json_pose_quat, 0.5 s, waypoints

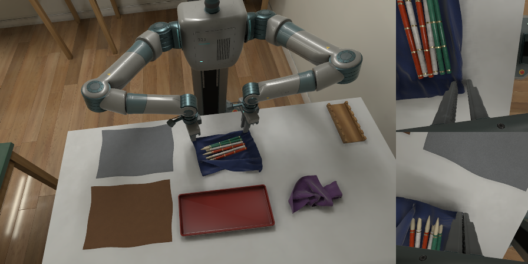R 477 -152 910, 0 0 -100, -98 -21 0, 2. L 449 102 897, 0 -1 -100, -98 -18 0, 20. Base. Camera 1057 -133 1934, -51 1 -86, 11 99 -6
{"right": {"position": [0.477, -0.152, 0.910], "rotation": [0.000, -0.778, 0.628, 0.000], "gripper": 0.002}, "left": {"position": [0.449, 0.102, 0.897], "rotation": [0.001, 0.768, -0.641, 0.003], "gripper": 0.020}, "base": [0.000, 0.000, 0.000]}

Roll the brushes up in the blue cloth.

{"right": {"gripper": 0.000}, "left": {"position": [0.449, 0.110, 0.878], "rotation": [0.001, 0.776, -0.631, 0.002]}}
